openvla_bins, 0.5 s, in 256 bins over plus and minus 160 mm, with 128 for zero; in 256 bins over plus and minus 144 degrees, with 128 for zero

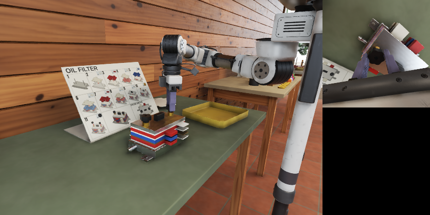R 36 -5 772, -2 96 29, 20 28 -94, 36. Base. Camera 346, 2 -96 -29

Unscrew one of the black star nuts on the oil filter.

128 128 128 128 112 123 118 128 128 128
